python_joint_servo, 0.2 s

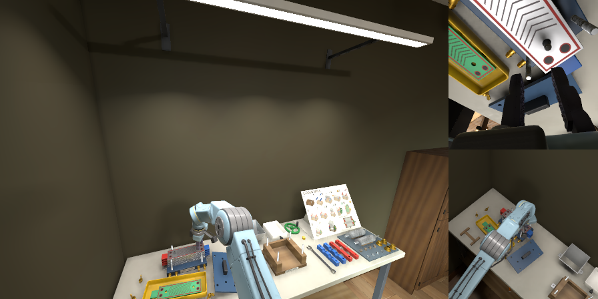R joints -1 55 14 68 -29 68 -63, 701 101 118, 0 5 -100, 86 -52 -2, 29. Torso joints 582. Base. Camera 30 159 773, 94 -27 -21, -28 -96 0
arm.servo_j([-0.019, 0.958, 0.244, 1.186, -0.499, 1.181, -1.096])
arm.gripper.move(0.029)
torso.move(0.582)
base.move(0.000, 0.000, 0.000)

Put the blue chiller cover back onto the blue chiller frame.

arm.servo_j([0.051, 0.888, 0.201, 1.376, -0.328, 1.020, -0.768])
arm.gripper.move(0.033)
